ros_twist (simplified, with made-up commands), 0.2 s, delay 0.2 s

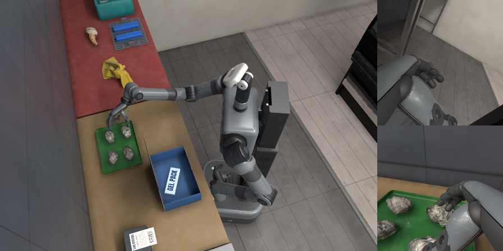R 694 -6 907, -14 57 -81, 94 34 8, 76, tips 17 1 123, 28 93 125, 6 93 125, -13 40 67. L 67 27 534, -60 -66 -46, -77 63 10, 65, tips 17 -6 124, 27 -87 125, 6 -87 124, -13 -40 67. Base. Camera 178 909 2343, 7 -55 -83, -99 -10 -2

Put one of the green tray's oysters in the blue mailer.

right_twist: {linear: {x: 0.102, y: 0.020, z: -0.045}, angular: {x: -0.01, y: -0.03, z: 0.00}}
right_gripper: {position: 0.075}
right_thumb: {thumb_x: 0.000, thumb_y: 0.000, thumb_z: 0.000}
right_index: {index_x: 0.000, index_y: 0.000, index_z: 0.000}
right_middle: {middle_x: 0.000, middle_y: 0.000, middle_z: 0.000}
right_ring: {ring_x: 0.000, ring_y: 0.000, ring_z: 0.000}
left_twist: {linear: {x: 0.000, y: 0.000, z: 0.000}, angular: {x: 0.00, y: 0.00, z: 0.00}}
left_gripper: {position: 0.066}
left_thumb: {thumb_x: 0.000, thumb_y: 0.000, thumb_z: 0.000}
left_index: {index_x: 0.000, index_y: 0.000, index_z: 0.000}
left_middle: {middle_x: 0.000, middle_y: 0.000, middle_z: 0.000}
left_ring: {ring_x: 0.000, ring_y: 0.000, ring_z: 0.000}
cmd_vel: {linear: {x: 0.000, y: 0.000}, angular: {z: 0.00}}
